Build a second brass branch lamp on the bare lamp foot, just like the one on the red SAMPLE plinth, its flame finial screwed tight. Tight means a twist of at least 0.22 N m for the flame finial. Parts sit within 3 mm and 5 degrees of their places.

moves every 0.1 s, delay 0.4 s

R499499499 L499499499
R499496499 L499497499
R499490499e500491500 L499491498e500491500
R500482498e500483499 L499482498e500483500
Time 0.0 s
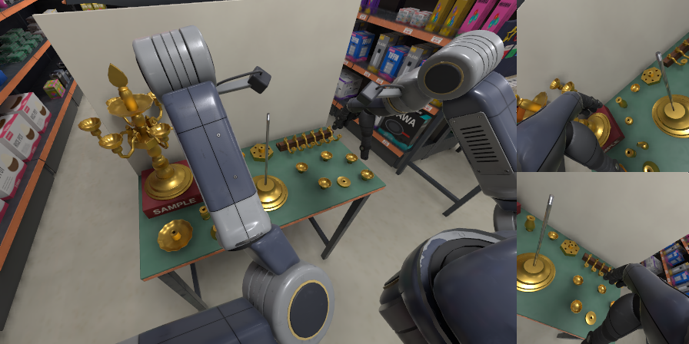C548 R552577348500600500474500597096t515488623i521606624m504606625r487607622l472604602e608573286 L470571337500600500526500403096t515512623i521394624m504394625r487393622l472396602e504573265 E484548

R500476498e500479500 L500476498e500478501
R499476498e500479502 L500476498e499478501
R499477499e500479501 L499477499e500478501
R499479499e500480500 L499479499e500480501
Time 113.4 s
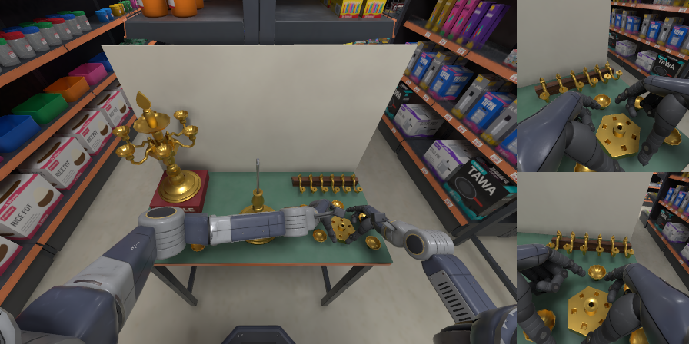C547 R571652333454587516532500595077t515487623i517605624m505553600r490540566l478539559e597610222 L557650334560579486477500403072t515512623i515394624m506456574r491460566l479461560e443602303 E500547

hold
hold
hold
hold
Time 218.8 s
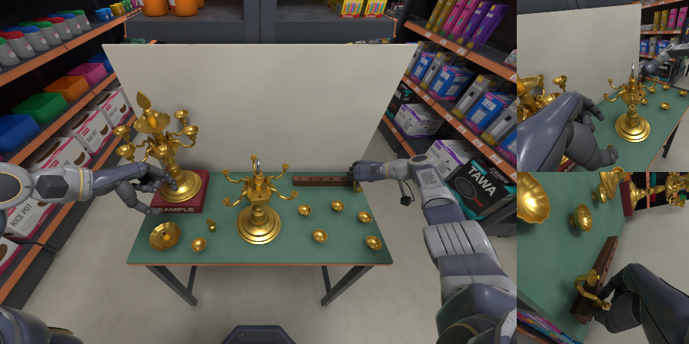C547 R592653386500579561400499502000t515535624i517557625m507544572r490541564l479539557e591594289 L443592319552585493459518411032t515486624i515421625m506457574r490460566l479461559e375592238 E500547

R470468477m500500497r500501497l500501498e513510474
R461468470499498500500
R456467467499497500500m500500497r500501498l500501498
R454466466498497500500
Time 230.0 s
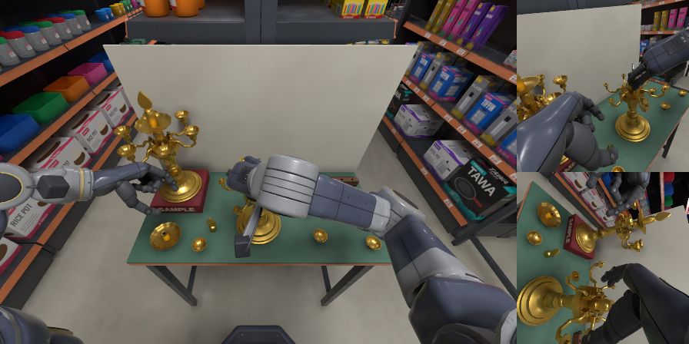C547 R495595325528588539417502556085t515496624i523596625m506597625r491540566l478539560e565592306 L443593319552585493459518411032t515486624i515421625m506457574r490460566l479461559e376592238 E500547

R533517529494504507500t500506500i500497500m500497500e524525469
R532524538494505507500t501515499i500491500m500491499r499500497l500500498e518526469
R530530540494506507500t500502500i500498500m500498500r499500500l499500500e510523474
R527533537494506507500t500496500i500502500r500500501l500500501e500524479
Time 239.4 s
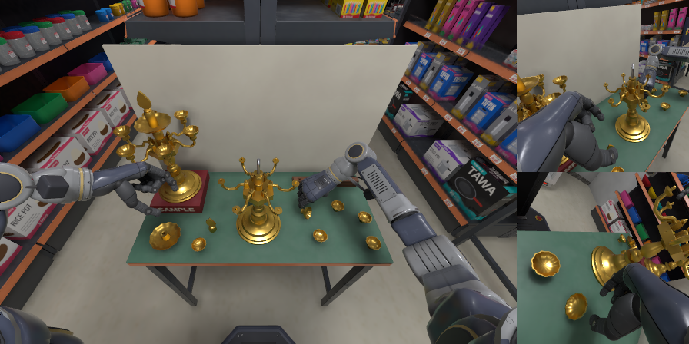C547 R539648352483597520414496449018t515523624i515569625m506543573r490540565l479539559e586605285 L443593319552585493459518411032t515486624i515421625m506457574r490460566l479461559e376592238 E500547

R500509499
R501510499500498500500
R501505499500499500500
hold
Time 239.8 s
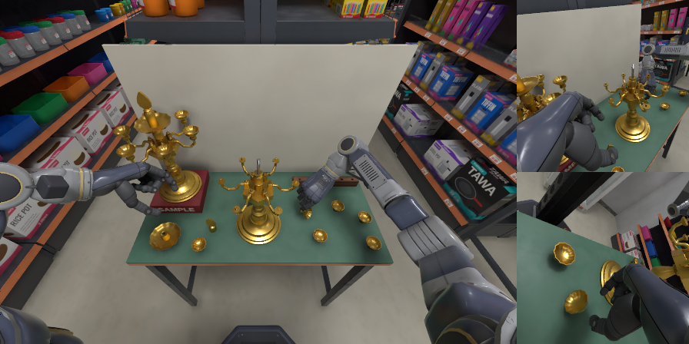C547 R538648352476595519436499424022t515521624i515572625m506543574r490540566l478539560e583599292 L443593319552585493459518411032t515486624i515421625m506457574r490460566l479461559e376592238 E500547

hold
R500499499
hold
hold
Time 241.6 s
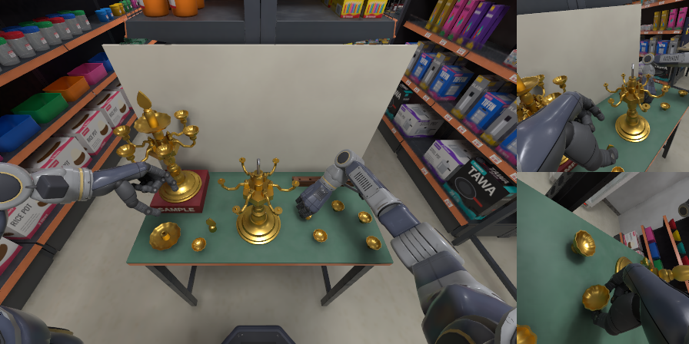C547 R539661352474594522436500423009t515531624i516565625m506543574r490540566l478539560e581603291 L443593319552585493459518411032t515486624i515421625m506457574r490460566l479461559e376592238 E500547

Rt501508498i501492498m500500497
Rm500500497r500500497l501500497
Ri501494498m500500497r500500497
Rt500507498m500500497l501500498
Rm500500497r500500497l500500498
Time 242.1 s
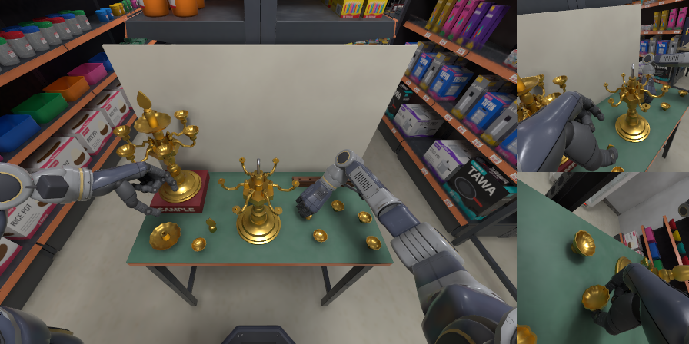C547 R539661352474594522436500423007t515532624i515563625m506544573r490540565l479539558e581603291 L443593319552585493459518411032t515486624i515421625m506457574r490460566l479461559e376592238 E500547

hold
Rm500500497r500501497l500501498
hold
hold
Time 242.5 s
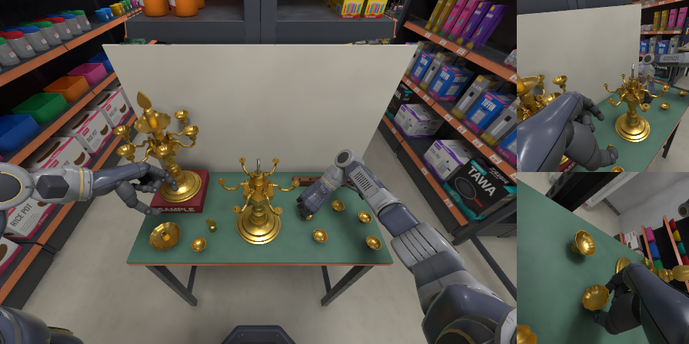C547 R539661352474594522436500423006t515532624i516563625m506544569r490540561l479539555e581603291 L443593319552585493459518411032t515486624i515421625m506457574r490460566l479461559e376592238 E500547

R500489499m500501498r500501499l500501499
R500477499499501500500
R498468501496505500500e505490505
R495463502492510500500r499501499e504487508
R491460505488514500500i500498500
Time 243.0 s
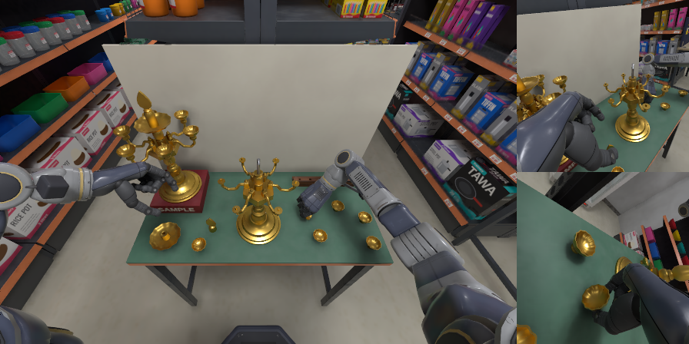C547 R539660352474594522436500423006t515532624i515563625m507544565r490540558l479540553e581603291 L443593319552585493459518411032t515486624i515421625m506457574r490460566l479461559e376592238 E500547

R488461507485517500500t499496502i499504502m500499511r500499509l500498508
R491475505490512500500t499498502i499502502
Rt500499502i500501502
Rt500503501i500497501
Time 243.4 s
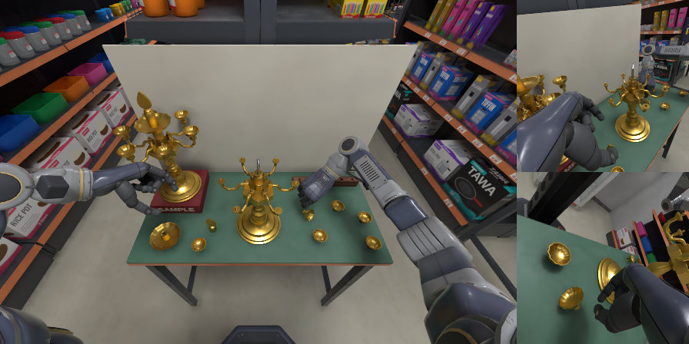C547 R537646353476596517428494431000t515539622i516558623m507545564r490542557l478541552e583599292 L443593319552585493459518411032t515486624i515421625m506457574r490460566l479461559e376592238 E500547

R501499499500500500500t500504500i500495500
Rt500505500i500494500
Rt500505500i501494500
Rt500501500
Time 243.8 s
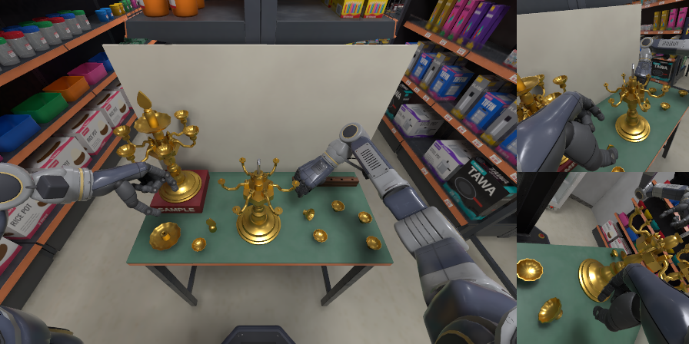C547 R534637355478597508419487443000t515537624i516560626m507544574r490540566l478539560e582596296 L443593319552585493459518411032t515486624i515421625m506457574r490460566l479461559e376592238 E500547

Rt501508498i502490497m500500499r500500499l501500499
Rt502515495i503484494m500500497r500500497l501500497
hold
Rt500506498i500495498m500500497r500500497l501501497
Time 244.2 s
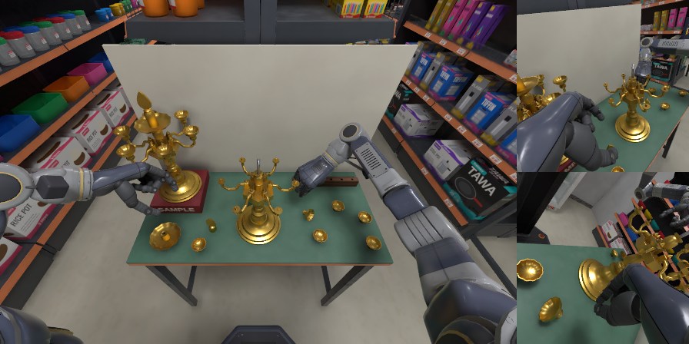C547 R534637355478597508419487443000t515541625i516554626m507544574r490540566l478539560e582595296 L443593319552585493459518411032t515486624i515421625m506457574r490460566l479461559e376592238 E500547

Rt500504498i499496498m500500497r500500497l501500497
Rt500503498i500496498m500500497l500500498
R502503497499498497500t500500499i500499500m500500499r500500499l500500499
R505507496498495493500t500490500i499510501m500500502r500500502l500500502
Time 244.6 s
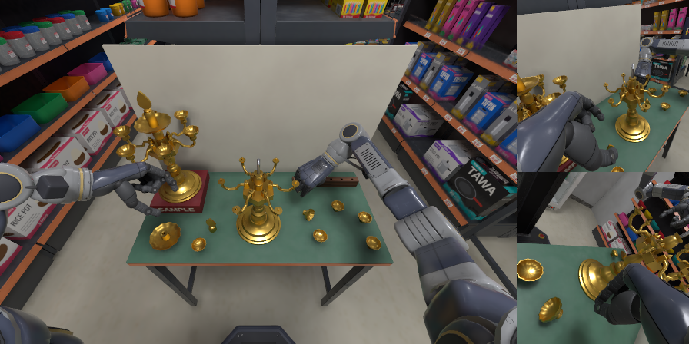C547 R534637355478597508419487443000t515543625i518552626m507544572r490540564l479539557e582595296 L443593319552585493459518411032t515486624i515421625m506457574r490460566l479461559e376592238 E500547

R507512495496492489500t500480500i498517500m500500505r500500504l500500503
R508515493495490486500t500480500i498519500r500500504l500500503
R507515493495491487500i499517499l500500502
R506512495496493490500i500507499l500500502
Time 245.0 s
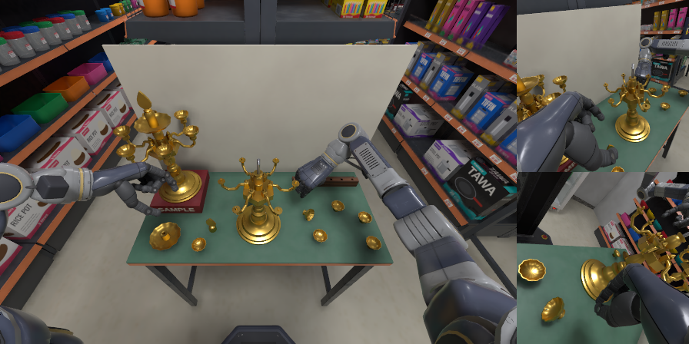C547 R535638354481598507420489441000t514541624i517554626m507544569r490540561l479539555e581595296 L443593319552585493459518411032t515486624i515421625m506457574r490460566l479461559e376592238 E500547

R504514496497496493500i500501499r500500501
R502518498499498496500t501500500
R501514499
Ri500499500
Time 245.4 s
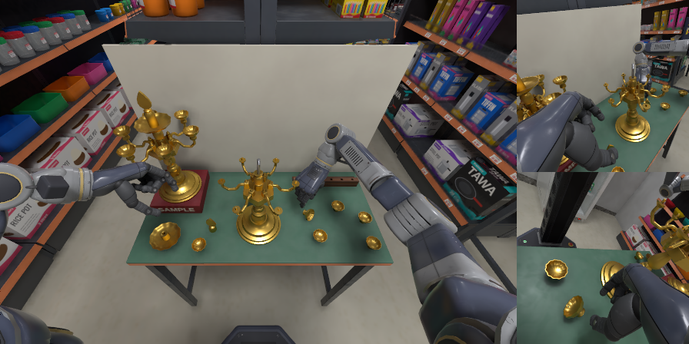C547 R539645352499600498427498431023t514521624i515574627m507544574r490540565l479539559e577591301 L443593319552585493459518411032t515486624i515421625m506457574r490460566l479461559e376592238 E500547

hold
R501500498
Ri500497500
R500505499501500501500t500504501i500494500
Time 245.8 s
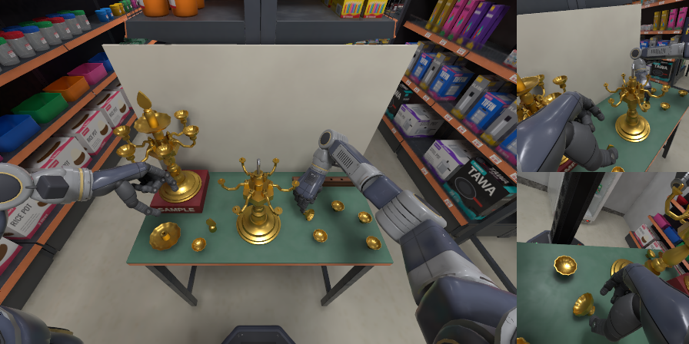C547 R540651351504600496429500429023t515520624i515573626m507544574r490540566l479539560e573591303 L443593319552585493459518411032t515486624i515421625m506457574r490460566l479461559e376592238 E500547

R499512499502501503500i500494500
R500517499502501503500t500504500i500493499
R501519499t500505500i500493500
R500516499t500505500i500494500
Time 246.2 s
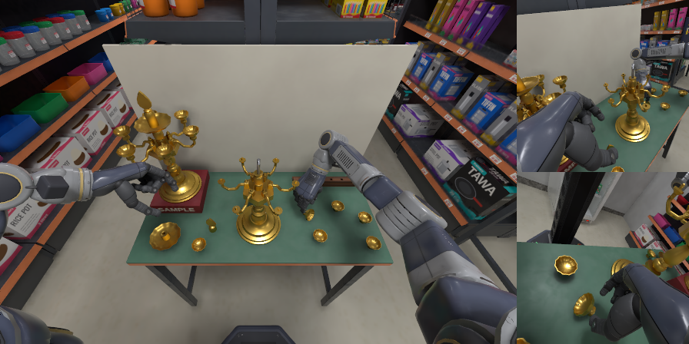C547 R540651351504600496429500429022t515521624i515571626m507544574r490540566l479539560e573592303 L443593319552585493459518411032t515486624i515421625m506457574r490460566l479461559e376592238 E500547

R500512499i501495500
R500506499t500505500i501494500
Rt500502499i501496499
Rt501511497i502489496m500500499r500500498l500500498
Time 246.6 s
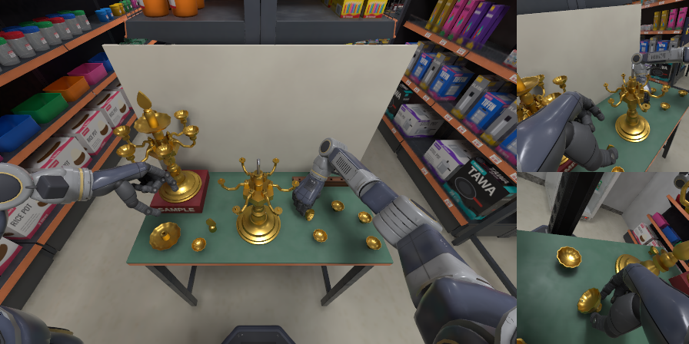C547 R539659351501600498429499430012t515526624i515563626m507544574r490540566l479539560e572594302 L443593319552585493459518411032t515486624i515421625m506457574r490460566l479461559e376592238 E500547

Rt501520493i503481492m500500497r500500497
Rt502524492i503478491l501500497
Ri503479491m500500497r500500497
Rt503523492m500500497r500500497l501501497
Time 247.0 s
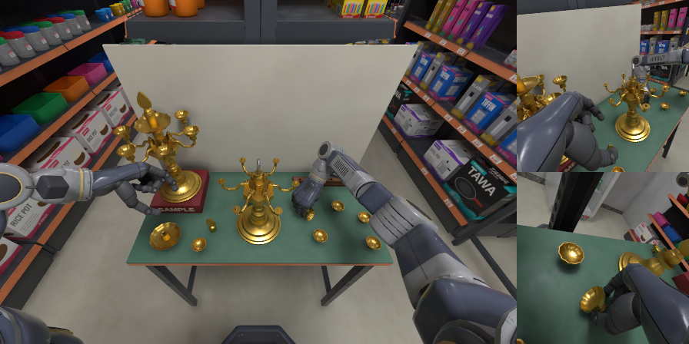C547 R539662351501600498429500430009t515528625i516560626m507544574r490540566l479539560e570595302 L443593319552585493459518411032t515486624i515421625m506457574r490460566l479461559e376592238 E500547

Ri504479491m500500497
R501496499m500500497r500500497l500500498
R501487499m500500497r500500497l500500498
R500477499499502501500
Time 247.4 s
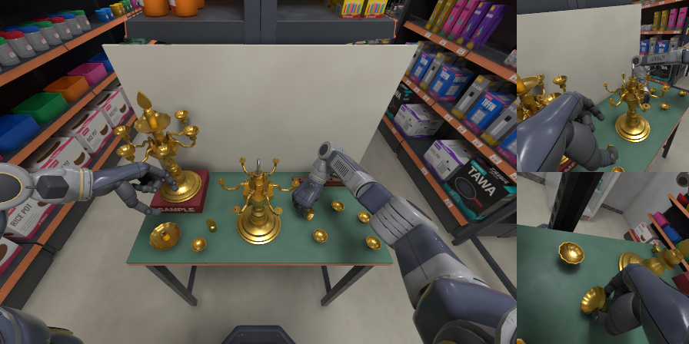C547 R539662351501600498429500430007t515530624i516558625m507544570r490540562l479539557e570595302 L443593319552585493459518411032t515486624i515421625m506457574r490460566l479461559e376592238 E500547

R499472499496508502500m500500497r499501498l500501498e509491502
R498471500492514504500e505491503
R496473501488518506500m500500497r500501498l500501498e500493503
R495477501486521508500
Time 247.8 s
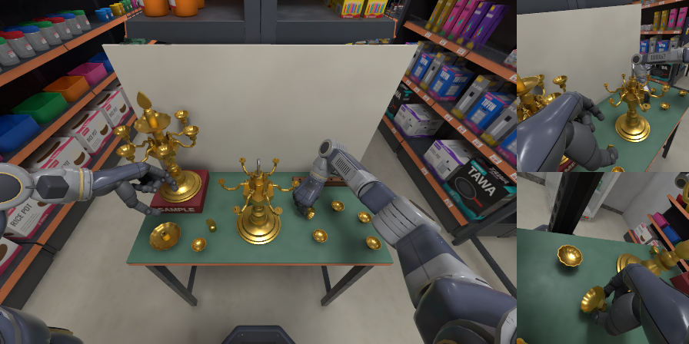C547 R540658351501600498429499430006t515530624i516558625m507544567r491540559l479540554e571594301 L443593319552585493459518411032t515486624i515421625m506457574r490460566l479461559e376592238 E500547

R494480501486522508500
R494480501486523508500m500501499r499502499l500501499
R494481502486523508500
R495481504486523508500
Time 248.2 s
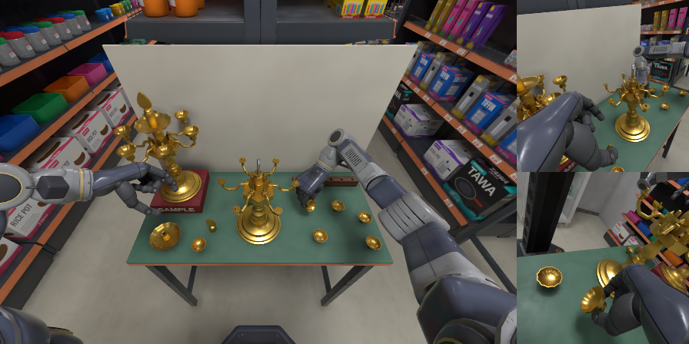C547 R538646352492599485415485449006t515530624i516558625m507544564r490541557l478541552e574591302 L443593319552585493459518411032t515486624i515421625m506457574r490460566l479461559e376592238 E500547

R495481504486523508500
R495481504486523508500
R495481504486523508500
R495481504486523508500e510517481
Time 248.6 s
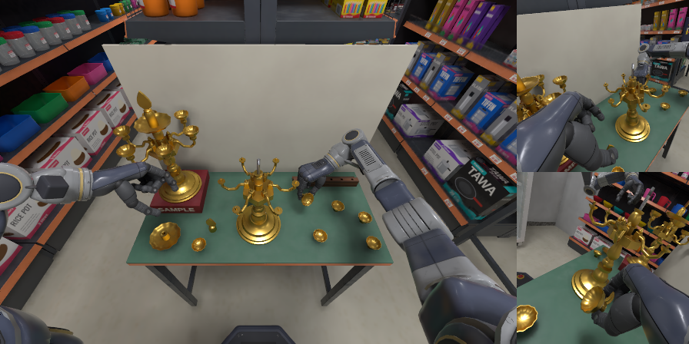C547 R534637353472591471407467486007t515530624i516558625m507545562r490543556l478542551e576594300 L443593319552585493459518411032t515486624i515421625m506457574r490460566l479461559e376592238 E500547

R495482504486523508500e509518478
R494482503486523508500e506520476
R494482503486523508500
R494483503486523508500t504522492
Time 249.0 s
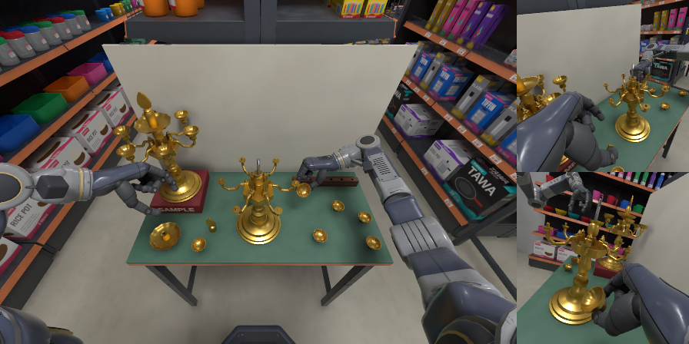C547 R531628355450580466414457526007t515530624i516558625m507545562r490543556l478542551e579600294 L443593319552585493459518411032t515486624i515421625m506457574r490460566l479461559e376592238 E500547

R494483503486523508500
R494482502486523508500
R494482502486523508500
R493482502486523509500
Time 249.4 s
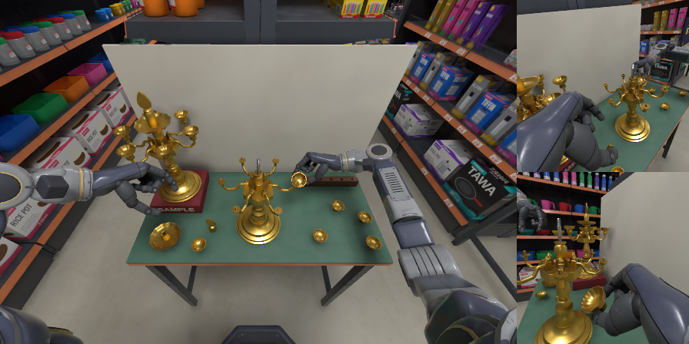C547 R527620357430566472435457563007t515530624i516558625m507545562r490543556l478542551e582609283 L443593319552585493459518411032t515486624i515421625m506457574r490460566l479461559e376592238 E500547

R493483502485523508500
R492484502485523508500e494511481
R491484502486523508500
R490485502486523508500
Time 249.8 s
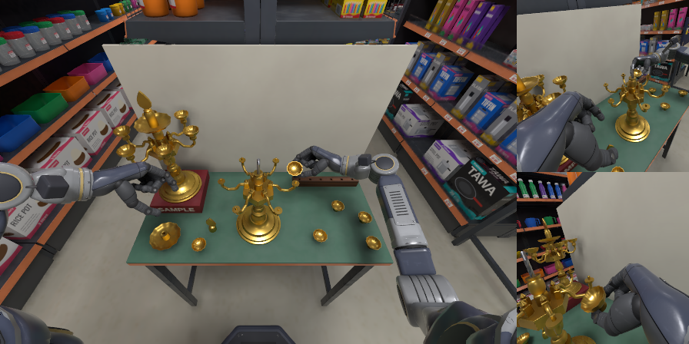C547 R524612360415552487467468589007t516530624i516559625m507545562r490543556l478542551e580618272 L443593319552585493459518411032t515486624i515421625m506457574r490460566l479461559e376592238 E500547

R487488502486522508500
R486492502488520507500
R487495502491516506500
R490498501493511504500
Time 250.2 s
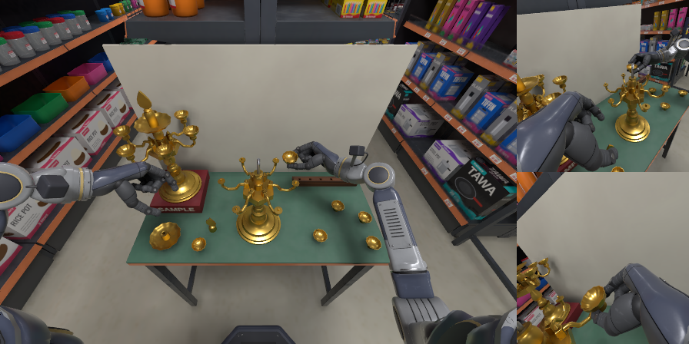C547 R520605362409540508503487599007t516530624i516559625m507545562r490543556l478542550e577623263 L443593319552585493459518411032t515486624i515421625m506457574r490460566l479461559e376592238 E500547

R496500500496505502500
hold
hold
R501499499
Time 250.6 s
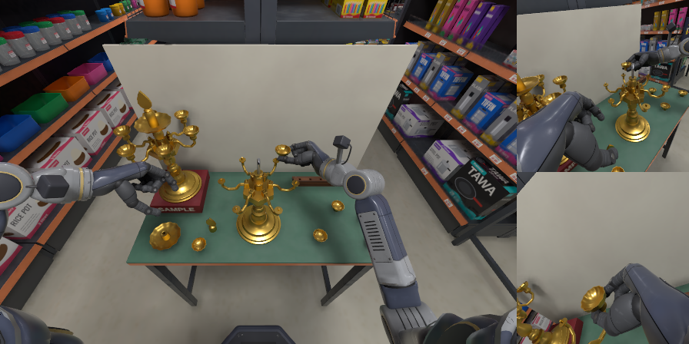C547 R514601364410534527530504595007t516530624i516559625m507545562r490543556l478542551e571626261 L443593319552585493459518411032t515486624i515421625m506457574r490460566l479461559e376592238 E500547

R500499500
R496500502501500500500
R494502503502500500500
R495504501
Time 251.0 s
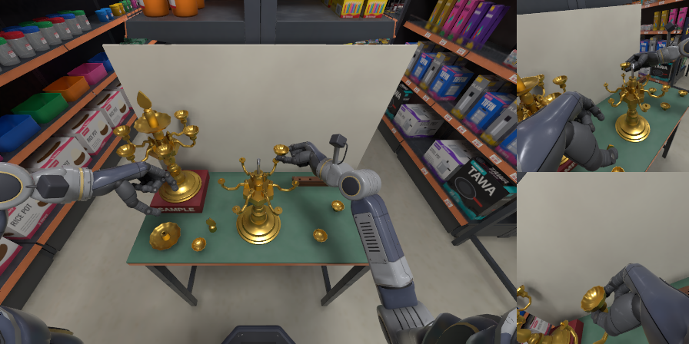C547 R514601364410534529533507594007t516530624i516559625m507545562r490543556l478542550e570626261 L443593319552585493459518411032t515486624i515421625m506457574r490460566l479461559e376592238 E500547

R497505500501500501500
R499505500
R500506499
R501506498
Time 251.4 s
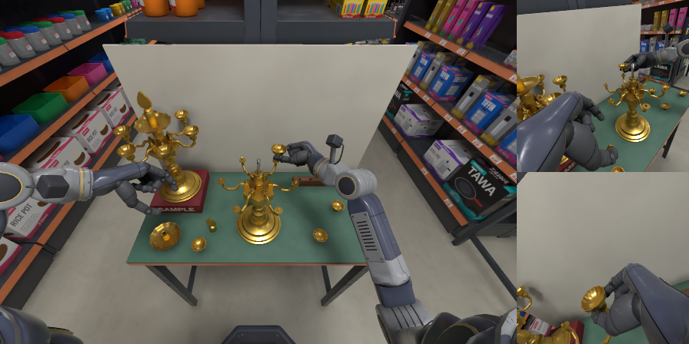C547 R512602366410533529532505594007t516530624i516559625m507545562r490543556l478542551e570626262 L443593319552585493459518411032t515486624i515421625m506457574r490460566l479461559e376592238 E500547

R501505498
R501503499
hold
hold
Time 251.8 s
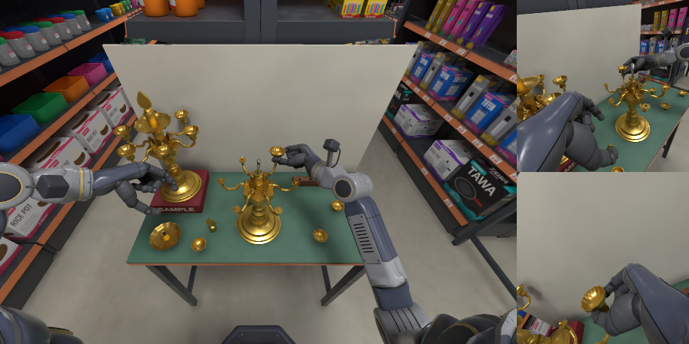C547 R511605366410532529532505594007t516530624i516559625m507545562r490543556l478542550e569627260 L443593319552585493459518411032t515486624i515421625m506457574r490460566l479461559e376592238 E500547

Rt502520493i503481492
Rt501509498i501491497
Rt500499500i501500500
Rt500498500i500502500
Rt500498500i500503500
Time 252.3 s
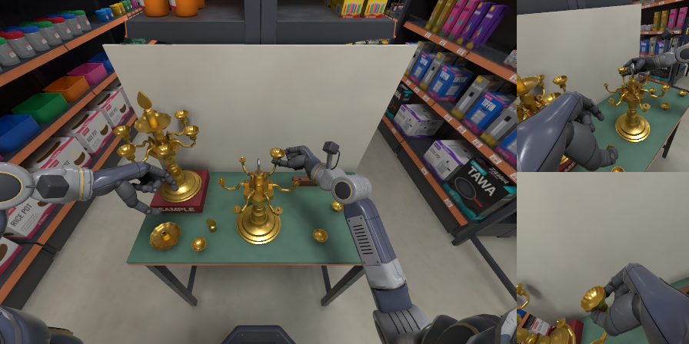C547 R511606366410532529532505595007t517530624i516558625m507545562r490543556l478542550e568627259 L443593319552585493459518411032t515486624i515421625m506457574r490460566l479461559e376592238 E500547

Rt500497500i499504500
Rt500492500i500511500m500500502r500499502l500499501
Rt499485500i499517500m500498507r500498506l501498505
Rt499488500m499499506r500500505l500498504
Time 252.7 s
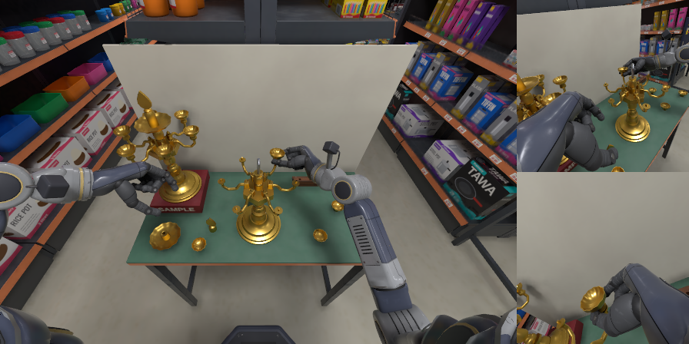C547 R511606366410532529532505594010t516527624i516560625m507545562r490543556l478542550e568627259 L443593319552585493459518411032t515486624i515421625m506457574r490460566l479461559e376592238 E500547

Rt499494500m499500506r500499503l501498506
Ri500503500m499500506r500500502
Rt500501500r500500502l501499504
Rr500500502
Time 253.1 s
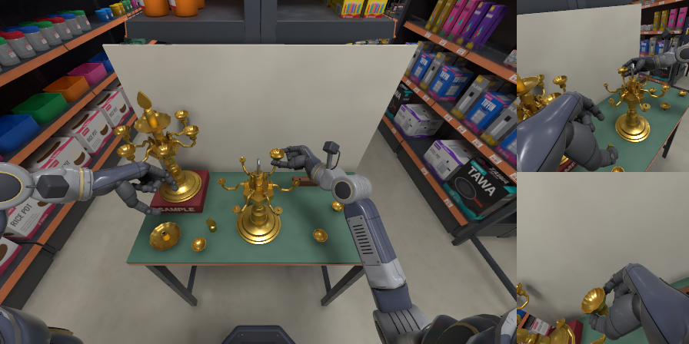C547 R511606366410532529532505594023t516520624i516571625m507545565r490541558l478541552e568627259 L443593319552585493459518411032t515486624i515421625m506457574r490460566l479461559e376592238 E500547

Rr500500502
Rr500500502
Rr500500502
hold
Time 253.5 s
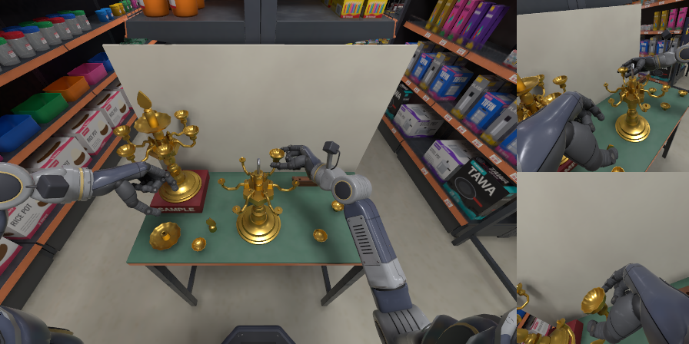C547 R511606366410532529532505594033t515514624i515579625m506544573r490541562l479539558e568627259 L443593319552585493459518411032t515486624i515421625m506457574r490460566l479461559e376592238 E500547

R506497497r500499501
R514495495
R519493493
R520492493
R521493492e506499494
R522492490e506499493
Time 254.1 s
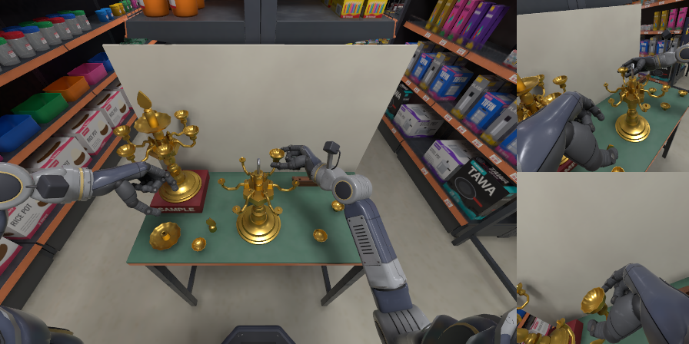C547 R512606365410532529532505594032t515514624i515579625m506544574r490541565l479539559e568627259 L443593319552585493459518411032t515486624i515421625m506457574r490460566l479461559e376592238 E500547

R524492487e503501492
R524493486e501502491
R516495490e501501494
R506497495
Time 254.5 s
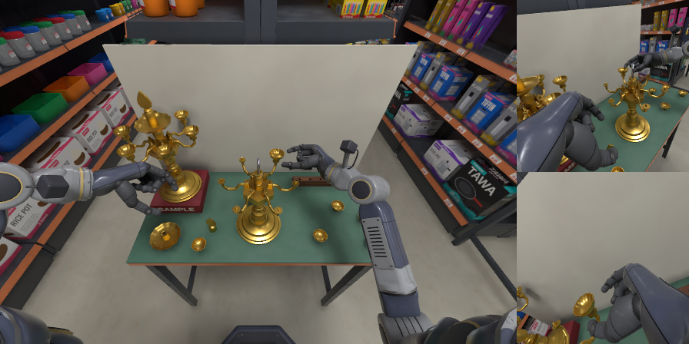C547 R520603363410532529533505594032t515514624i515579625m506544574r490540566l479539559e570628256 L443593319552585493459518411032t515486624i515421625m506457574r490460566l479461559e376592238 E500547

R501499498500500499500
hold
hold
hold
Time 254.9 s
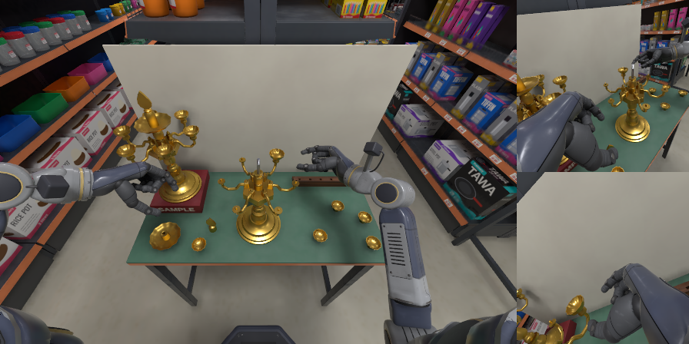C547 R529600358410532530533505594032t515514624i515579625m506544574r490540566l479539559e570628253 L443593319552585493459518411032t515486624i515421625m506457574r490460566l479461559e376592238 E500547

Rt500499500i500502500m500500502
Rt500492501i502510501m500502516
Rt500483501i505516501m499516537
Rt500479500i507522499m500549547
Rt500481498i506514499m501558534
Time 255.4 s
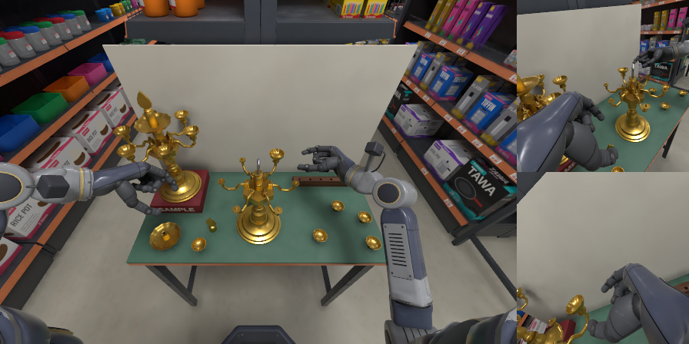C547 R529600357410533529533505594032t515514624i515579625m506544574r490540566l479539559e570628253 L443593319552585493459518411032t515486624i515421625m506457574r490460566l479461559e376592238 E500547

Ri504510498m502541513
Rm501522501
hold
R501500499t500501501i501498501m500498500
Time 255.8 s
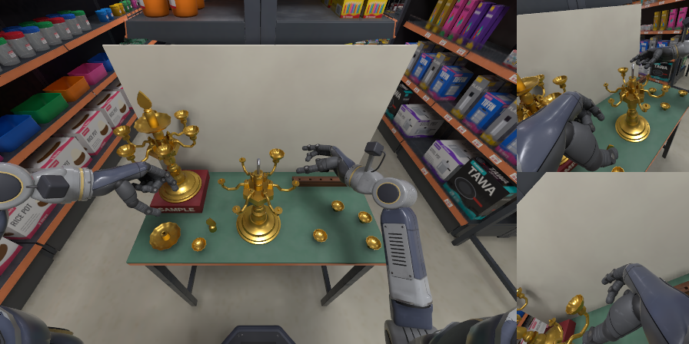C547 R529600357410533529533505594076t515495625i521600626m505572620r490540566l479539559e570628253 L443593319552585493459518411032t515486624i515421625m506457574r490460566l479461559e376592238 E500547

R507502501499499497500t500510502i500489501m500489500
R514505502498498491500t500512502i500488501
R521511502498496484500t500514501i500489500m500489500
R526519501497494479500i500491499m500490500
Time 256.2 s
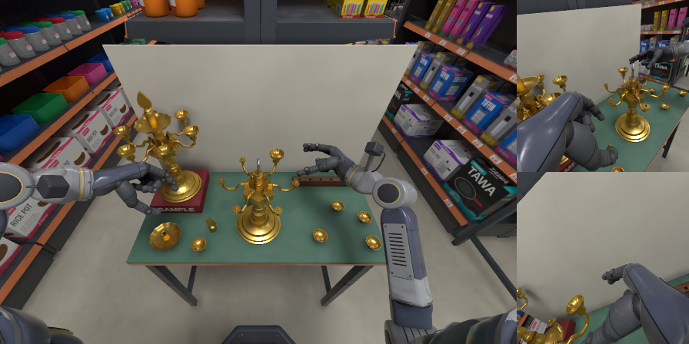C547 R530600357410533530533504594096t515488623i523605625m506606626r490540566l479539559e570628253 L443593319552585493459518411032t515486624i515421625m506457574r490460566l479461559e376592238 E500547

R528526500497494476500i500497500m500495500
R529529500497494474500t500503499i500496500m500496500e521488506
R528530499497493473500t500499500i500497500m500496499e521487506
R528530498497493473500t500498500i500501500m500499500
